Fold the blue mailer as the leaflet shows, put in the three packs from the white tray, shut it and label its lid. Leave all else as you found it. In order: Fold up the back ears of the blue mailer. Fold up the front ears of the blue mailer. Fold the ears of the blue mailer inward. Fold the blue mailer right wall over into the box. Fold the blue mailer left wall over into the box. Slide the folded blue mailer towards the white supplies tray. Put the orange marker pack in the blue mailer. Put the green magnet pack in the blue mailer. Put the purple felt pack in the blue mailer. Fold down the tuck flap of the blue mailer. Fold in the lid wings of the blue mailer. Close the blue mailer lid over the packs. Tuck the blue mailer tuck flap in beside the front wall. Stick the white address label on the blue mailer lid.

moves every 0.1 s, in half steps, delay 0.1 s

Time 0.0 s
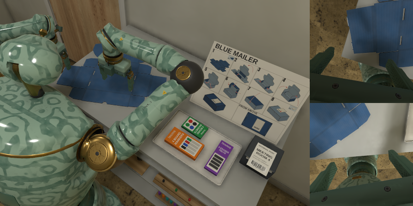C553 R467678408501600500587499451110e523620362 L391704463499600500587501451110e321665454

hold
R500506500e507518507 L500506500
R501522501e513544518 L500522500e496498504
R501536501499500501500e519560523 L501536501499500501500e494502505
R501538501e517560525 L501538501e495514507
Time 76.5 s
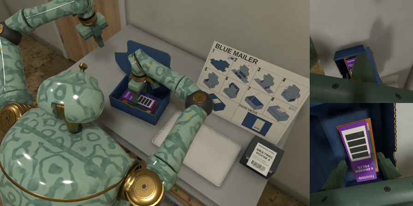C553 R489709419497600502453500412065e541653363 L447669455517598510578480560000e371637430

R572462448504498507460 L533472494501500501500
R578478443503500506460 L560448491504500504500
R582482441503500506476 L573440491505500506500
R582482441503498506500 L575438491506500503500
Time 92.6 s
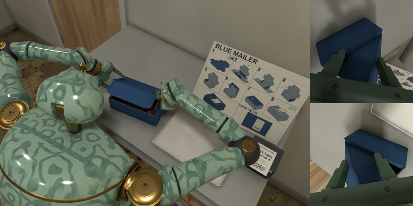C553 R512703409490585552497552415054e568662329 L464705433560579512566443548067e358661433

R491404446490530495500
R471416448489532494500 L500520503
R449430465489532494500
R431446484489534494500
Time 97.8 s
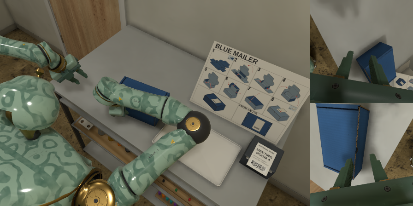C553 R470696391519591537491540409035e523642335 L421693428539587529580452537035e328648427

B474533496
B478527497
B483520498
B490512498
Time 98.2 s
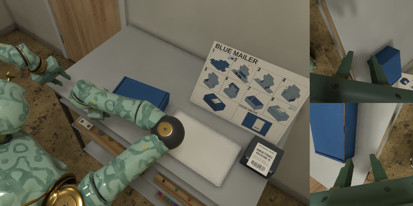C553 R455696388520591537490540409035e508642331 L406693426539587528580452536035e314648425

hold
R503502500500500500500
hold
hold
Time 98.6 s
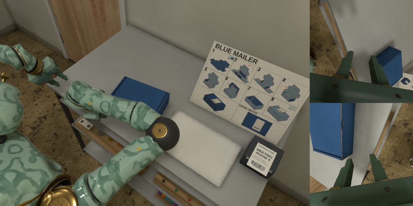C553 R455696388520591537490540409035e506642331 L406693426539588528580452536035e313648425

hold
hold
R543500485507508499500 L531500507508518506465
R586500470517516498500 L560500513517538509500
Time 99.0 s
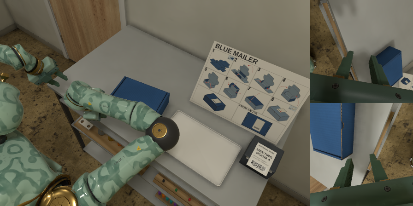C553 R458696387521590539488542410035e509643327 L408693427539588528583453530024e316648426

R602500464520518498500 L574498513518544511500
R601500462520518498500 L571498516518544511500
R599500463519518497500 L570498517519542509500
R601500465519518497500 L570500517519542509500
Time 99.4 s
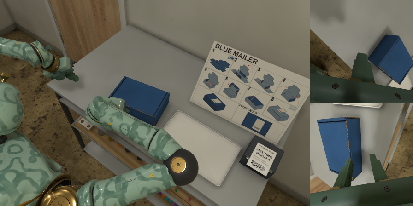C553 R481696379528583549477555420035e519650303 L424693430540587527591459495000e331648430

R601500465519518497500 L571500516521544511500
R599500463519520497500 L571498516521544511500
R598500465519520497500 L570498517519544509500
R601500465519518497500 L570498517519544509500
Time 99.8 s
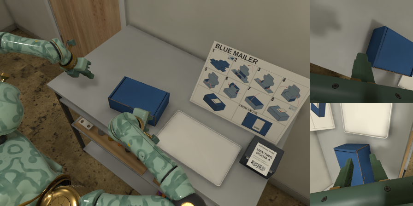C553 R503696371537575556468566432035e521660279 L440693434541588525587471459000e346651431

R599500463520518498500 L571500516518542511500
R598500462520518498500 L571498516519542509500
R598500456517514495500 L571498519521544511500
R596502453516508491500 L571498519521544511500
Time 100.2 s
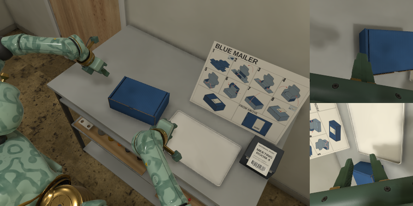C553 R525697363545566560462575447035e515669259 L456694438541588523570486430000e361654429

R591504449517504489500 L571498516519544509500
R589506446516502488500 L566498516518540508500
R589506446516502488500e455532441 L539498510513524505500e533508486
R589506446516500488500e460532453 L513498505506508500500e512500495
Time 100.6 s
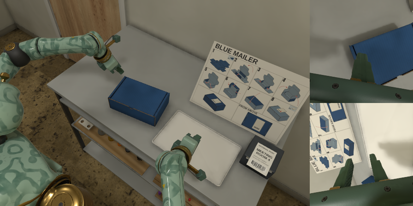C553 R545699352551554567467584457035e505675244 L469694441541589522548499413000e374657425

R589504446516500488500e464524460
R587504445516500488500e472514472 L499496499
R589508446516500488500
R587506447515500487500
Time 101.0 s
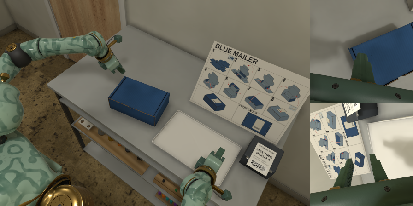C553 R566700340555541573475591467035e499678237 L469694441541588522548500412000e374657425

R577504451513500488500
R569502456513502491500e503498500
R563506462513502491500e504518507
R558514466513502488500e499552511
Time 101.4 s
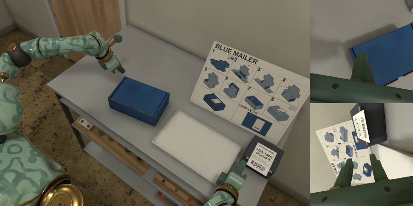C553 R581702331558529576482596477035e499678237 L469694441541588523548500412000e374656425

R554524470513502488500e499576517
R541528479516500488500e495588524
R522538491518500487500
R505532506515500487500
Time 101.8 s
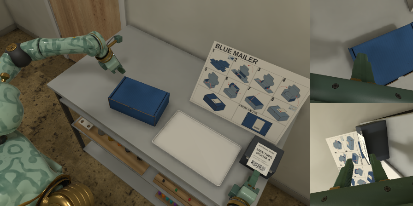C553 R591709326560515578491599489035e497698242 L469694441541588522548500412000e374656425

R498516507
hold
hold
R500498500
hold
